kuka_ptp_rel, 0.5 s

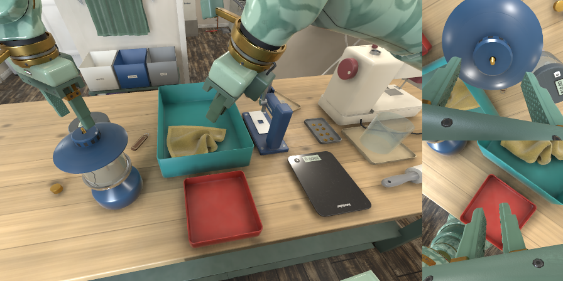R joints 103 42 -72 124 -120 107 7, 401 -101 333, 28 27 -92, 69 -73 0, 18. L joints 114 33 -99 87 143 -113 47, 507 176 295, 0 0 -100, 68 73 0, 72. Torso joints 394. Base. Head -14 46. Camera 126 -20 552, 67 -17 -72, -25 -97 0

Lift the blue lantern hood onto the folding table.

L: PTP_REL {A1 -3.07, A2 0.76, A3 0.07, A4 1.81, A5 -4.06, A6 2.90, A7 -0.51}
